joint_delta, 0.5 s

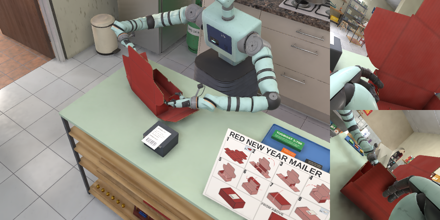R joints 51 62 -14 87 147 -86 -33, 561 -242 99, 9 46 -88, 18 86 47, 66, tips 12 0 104, 18 78 106, 3 79 105. L joints 52 64 -43 104 103 -13 57, 594 115 82, 3 -98 -22, -100 -3 3, 41, tips 14 -2 97, 13 -76 98, 5 -37 63. Torso joints 142. Base. Camera 1315 942 1102, -45 -54 -71, -77 63 1

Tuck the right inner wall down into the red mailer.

R595439424549390571592500t500500500i500500500m501500500 L482486512496509495468505t477506495i497497500m500500500 T499 B500500500
